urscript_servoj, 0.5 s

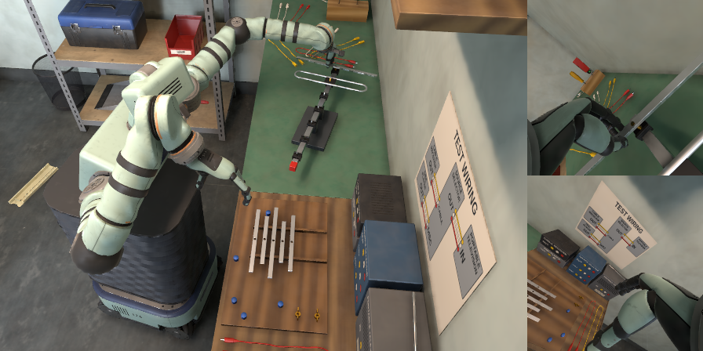R joints 142 80 -56 89 159 -152 107, 483 -263 455, 0 0 -100, 100 0 0, 81, tips 13 -10 103, 18 89 104, 3 90 105. L joints 100 103 -87 72 96 -92 110, 527 689 120, 2 3 -100, -7 -100 -3, 7, tips 12 -28 105, 19 -47 105, 3 -48 106. Torso joints 92. Base. Camera 726 -758 1134, -20 62 -76, 95 30 -1
servoj([2.4771, 1.3914, -0.9692, 1.5556, 2.7740, -2.6560, 1.8708]) # right
rq_move(0) # right
set_thumb([0.013, -0.010, 0.103]) # right
set_index([0.018, 0.089, 0.104]) # right
set_middle([0.003, 0.090, 0.105]) # right
servoj([1.7452, 1.7898, -1.5251, 1.2566, 1.6822, -1.6063, 1.9274]) # left
rq_move(234) # left
set_thumb([0.012, -0.028, 0.105]) # left
set_index([0.019, -0.047, 0.105]) # left
set_middle([0.003, -0.048, 0.106]) # left
set_torso([0.092])
set_base([0.000, 0.000, 0.0000])

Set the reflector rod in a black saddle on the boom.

servoj([1.7365, 1.7866, -1.5281, 1.2540, 1.6788, -1.5923, 1.9263]) # left
rq_move(255) # left
set_thumb([0.014, -0.049, 0.097]) # left
set_index([0.017, -0.036, 0.100]) # left
set_middle([0.004, -0.039, 0.101]) # left
set_base([0.000, 0.000, 0.0001])
